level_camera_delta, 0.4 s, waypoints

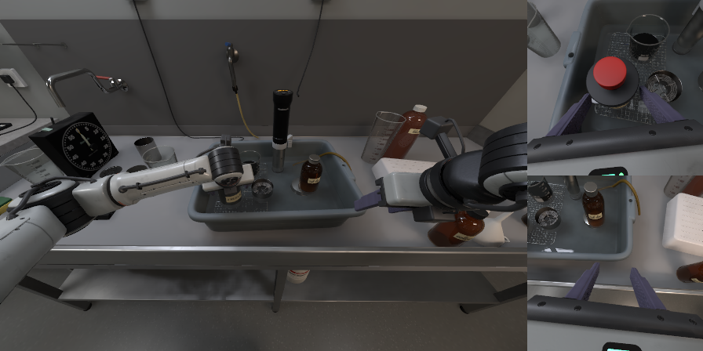R 261 324 259, 4 87 50, 100 0 -7, 66. L -116 428 422, -16 82 55, 96 0 28, 103. Base. Head 7 41. Camera 554, 0 66 75, 100 0 0

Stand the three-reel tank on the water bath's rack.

R500500500500500500500 L518407438500500500500
